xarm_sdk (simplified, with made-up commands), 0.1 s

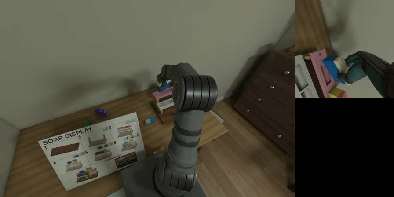R 522 -222 206, 4 -46 -89, 97 22 -7, 20, tips 13 24 104, 20 57 105, 6 56 105. Base. Camera 11 126 735, 61 -28 -74, -41 -91 0
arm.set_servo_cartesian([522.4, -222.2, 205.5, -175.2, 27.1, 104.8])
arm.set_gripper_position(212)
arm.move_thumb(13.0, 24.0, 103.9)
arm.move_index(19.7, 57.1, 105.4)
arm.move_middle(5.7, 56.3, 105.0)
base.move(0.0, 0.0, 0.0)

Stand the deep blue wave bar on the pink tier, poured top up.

arm.set_servo_cartesian([528.6, -253.9, 191.2, -176.3, 27.5, 95.1])
arm.set_gripper_position(58)
arm.move_thumb(14.9, 42.0, 97.6)
arm.move_index(18.4, 47.2, 102.9)
arm.move_middle(4.9, 46.8, 101.5)
base.move(-0.1, 0.0, 0.0)
